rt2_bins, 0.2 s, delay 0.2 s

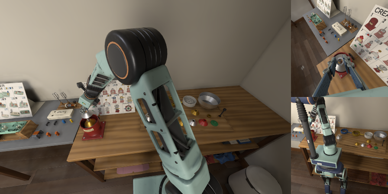R 486 463 254, 22 54 -81, 93 -38 0, 26. Base. Camera 3 127 761, 74 -8 -67, -11 -99 0

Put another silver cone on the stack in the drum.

0 128 128 128 128 128 128 216 128 128 128
